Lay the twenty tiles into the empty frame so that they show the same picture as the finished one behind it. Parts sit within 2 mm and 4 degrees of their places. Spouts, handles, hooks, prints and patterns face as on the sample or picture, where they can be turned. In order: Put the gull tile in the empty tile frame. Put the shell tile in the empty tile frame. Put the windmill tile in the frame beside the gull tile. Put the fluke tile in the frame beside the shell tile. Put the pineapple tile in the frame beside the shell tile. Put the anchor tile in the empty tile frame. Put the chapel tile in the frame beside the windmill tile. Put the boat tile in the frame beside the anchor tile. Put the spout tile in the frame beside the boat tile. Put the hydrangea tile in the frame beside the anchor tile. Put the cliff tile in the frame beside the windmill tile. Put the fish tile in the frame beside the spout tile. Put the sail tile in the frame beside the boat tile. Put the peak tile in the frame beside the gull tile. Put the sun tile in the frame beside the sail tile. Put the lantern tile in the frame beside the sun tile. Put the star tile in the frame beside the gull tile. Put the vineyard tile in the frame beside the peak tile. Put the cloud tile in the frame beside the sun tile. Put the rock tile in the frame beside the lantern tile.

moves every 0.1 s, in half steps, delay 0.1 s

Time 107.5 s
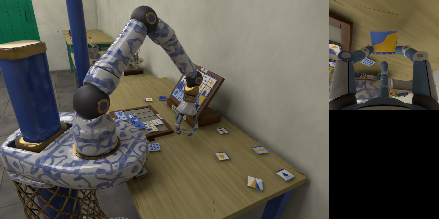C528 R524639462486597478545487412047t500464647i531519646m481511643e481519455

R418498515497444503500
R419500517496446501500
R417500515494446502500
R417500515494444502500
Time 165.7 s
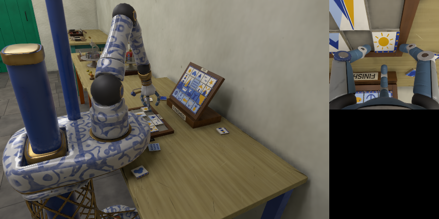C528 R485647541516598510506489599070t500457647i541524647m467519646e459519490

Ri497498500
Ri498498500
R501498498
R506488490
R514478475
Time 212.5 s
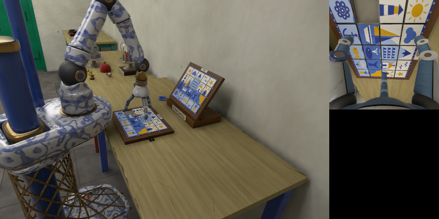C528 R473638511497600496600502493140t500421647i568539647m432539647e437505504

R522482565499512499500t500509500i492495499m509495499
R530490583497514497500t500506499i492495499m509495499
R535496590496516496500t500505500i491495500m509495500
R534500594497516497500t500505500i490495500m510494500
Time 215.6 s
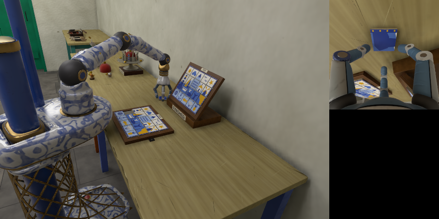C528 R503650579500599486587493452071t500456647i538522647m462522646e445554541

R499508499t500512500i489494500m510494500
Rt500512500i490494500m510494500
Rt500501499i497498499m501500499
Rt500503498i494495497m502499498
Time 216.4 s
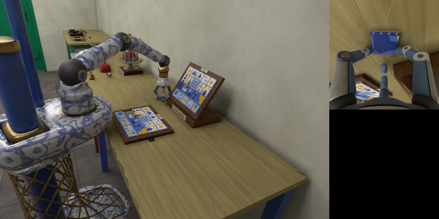C528 R503652579500599486587493452051t500464646i529520646m475514644e445555541

R497486495i492489497
R489470488497498500500
R476460473497494500500
R462458455494490500500i493487497
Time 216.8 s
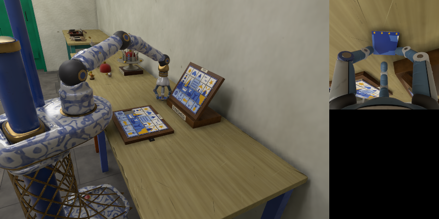C528 R502649578500599486587493452047t500465646i529521646m479512644e444552541

R453462439493486499500
R445470430492484500500e443428489
R439476424492484500500e441432485
R436480424490484499500e448438480
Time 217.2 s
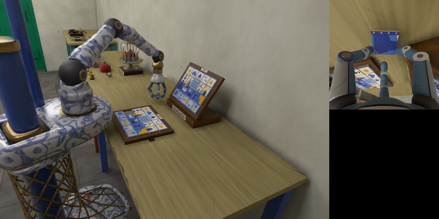C528 R493642566502598482592491461047t500465646i530520646m479512644e434536539

R437484423490484499500e449442476
R437488423490484499500
R437492423490484499500
R437494423490484499500
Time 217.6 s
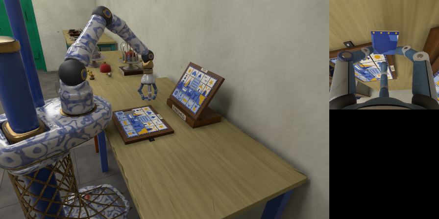C528 R479639549506597477595488473047t500465646i530520646m479512644e423524534

R437496420490482499500
R439500421491482498500
R443502428491484498500i493487497
R448504438491488498500
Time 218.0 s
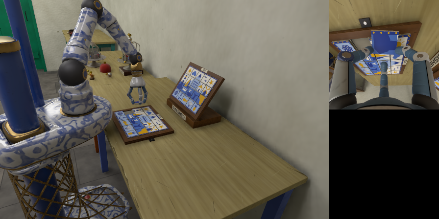C528 R467638533511596473598485486047t500465646i530520646m479512644e414515527

R459508450493490499500
R469510462496492499500
R482510478
R492506491497498500500
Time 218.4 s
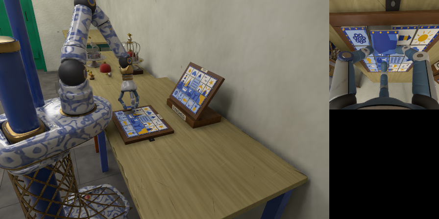C528 R458640522515594470598483495048t500465647i531519647m479512644e408512525

R497504497
hold
hold
hold
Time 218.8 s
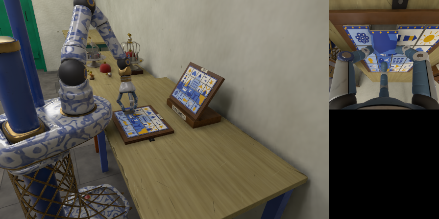C528 R456641521515594469598483496048t500464647i531519647m479512644e408513526

hold
R500508497510500501500
R498516496514498502500
R499516499511498502500
R499514501t500507498i493492497
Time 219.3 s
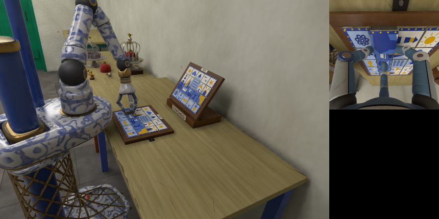C528 R456643520514596474599484495048t500464647i531519647m479512644e410512524

R499512501t500502499i498497499
R500508500t500499500i501500500
R499504501t500499500i501500500m499501500
R499502501t500498500i501501500m498501500
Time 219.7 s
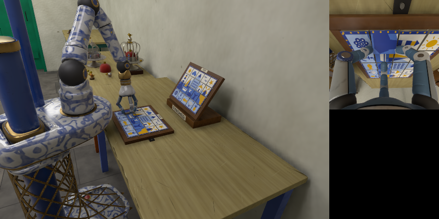C528 R456646520514596476599484495050t500463646i533520647m479512644e413513525

Rt500497500i502501500m497502500
R500498500t500493500i505502500m492504501
Rt500489500i507503500m487508502
R500498500t500492500i504501500m487507502
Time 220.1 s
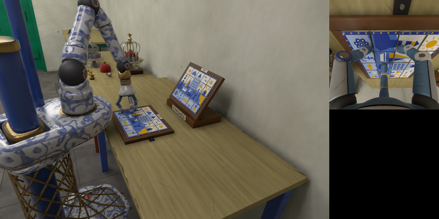C528 R456646521514596476599485495055t500461646i535521647m476514644e413513525

Rt500497501m491506502
Rm495503501
Rt500501501
Rt500501500
R500498500t500498499i502501499m496502500
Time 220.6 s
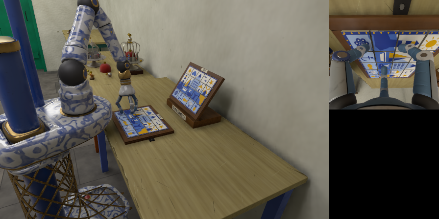C528 R456645521514596476599485495073t500454647i539522647m463521646e412512525

R499482501t500491499i507504500m491505500
R495462503501500501500t500486500i512507500m487507500
R485442514504500501500t500484500i515509500m485509500
R475428526507500504500t500486500i514508500m486508500
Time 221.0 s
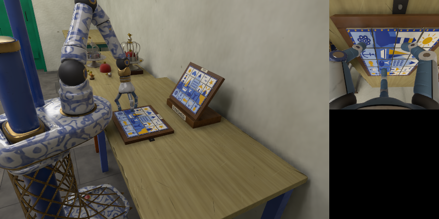C528 R455640521513596477599485495093t500444647i547527647m453527647e411510522

R461420540510500506500t500491500
R452420551512500508500m495503500
R442424559516500509500
R438432560516500509500
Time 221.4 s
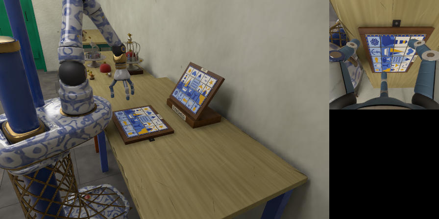C528 R448625529510598483599489495118t500433647i558533647m442533647e405499506

R441440560515500510500
R447450557515500510500
R456464546513500509500
R464474535510500506500
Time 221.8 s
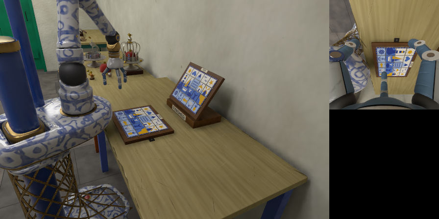C528 R434612543503600496600497494119t500432647i558534647m441534647e404494493

R477484523506500505500
R489492512
R496496504
hold
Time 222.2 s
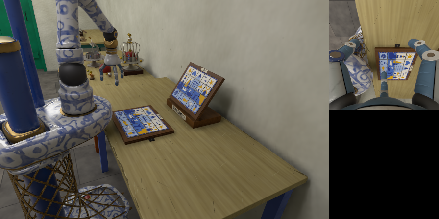C528 R430609547500600500600500494119t500432647i558534647m441534647e404494491

hold
hold
hold
hold
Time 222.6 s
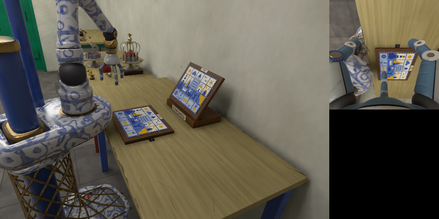C528 R430608547500600500600500494119t500432647i558534647m441534647e404494490

hold
hold
hold
hold
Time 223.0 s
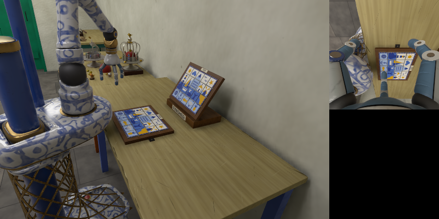C528 R430608547500600500600500494119t500432647i558534647m441534647e404494490

done
